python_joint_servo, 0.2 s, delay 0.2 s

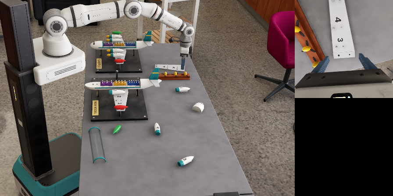R joints 24 77 43 0 60 25, 733 -303 40, 0 0 -100, 76 66 0, 96. Torso joints 592. Base. Camera -780 -1565 1073, 58 60 -55, 74 -67 5
arm.servo_j([0.424, 1.344, 0.751, 0.004, 1.045, 0.430])
arm.gripper.move(0.096)
torso.move(0.592)
base.move(0.000, 0.000, 0.000)

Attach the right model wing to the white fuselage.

arm.servo_j([0.423, 1.396, 0.710, 0.004, 1.034, 0.431])
arm.gripper.move(0.056)
